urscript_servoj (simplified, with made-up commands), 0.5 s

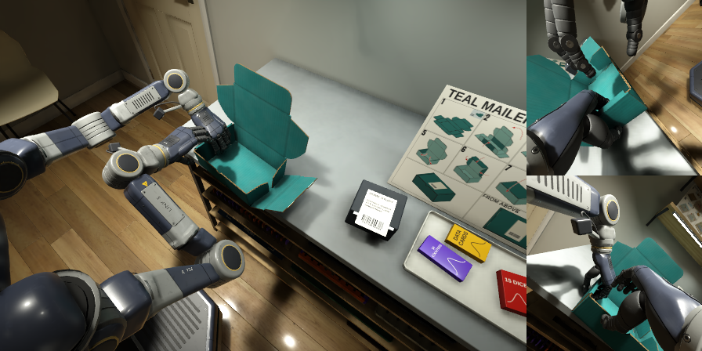R joints -2 50 -61 113 -11 -100 50, 474 57 935, 48 2 -88, 86 19 48, 57, tips 15 11 124, 21 83 126, 4 83 125, -13 83 122, -27 85 109. L joints 27 65 -55 67 86 -87 -63, 556 93 843, 7 -4 -100, 4 100 -4, 10, tips 15 -37 122, 21 -62 124, 4 -63 124, -12 -63 121, -28 -63 109. Torso joints 459. Base. Camera 234 -447 1505, 42 42 -80, 68 -74 -3
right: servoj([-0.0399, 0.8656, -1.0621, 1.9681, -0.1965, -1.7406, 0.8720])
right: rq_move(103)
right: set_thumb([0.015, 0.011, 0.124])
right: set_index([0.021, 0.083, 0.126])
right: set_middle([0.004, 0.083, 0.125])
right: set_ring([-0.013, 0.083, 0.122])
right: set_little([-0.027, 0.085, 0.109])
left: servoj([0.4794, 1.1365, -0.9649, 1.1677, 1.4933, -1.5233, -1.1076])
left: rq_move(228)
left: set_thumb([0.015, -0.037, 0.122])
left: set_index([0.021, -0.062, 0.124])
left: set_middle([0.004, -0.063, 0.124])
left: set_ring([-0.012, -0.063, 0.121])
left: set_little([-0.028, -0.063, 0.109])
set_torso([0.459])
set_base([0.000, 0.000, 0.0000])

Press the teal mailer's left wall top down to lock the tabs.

right: servoj([-0.0655, 0.7945, -1.1494, 1.9002, -0.3233, -1.6802, 0.9575])
right: rq_move(102)
right: set_thumb([0.015, 0.010, 0.124])
right: set_little([-0.027, 0.086, 0.109])
left: servoj([0.4787, 1.1360, -0.9648, 1.1681, 1.4936, -1.5240, -1.1058])
left: rq_move(255)
left: set_thumb([0.017, -0.056, 0.114])
left: set_index([0.021, -0.046, 0.119])
left: set_middle([0.004, -0.055, 0.121])
left: set_ring([-0.012, -0.061, 0.120])
left: set_little([-0.028, -0.061, 0.109])
set_base([0.000, 0.000, 0.0001])
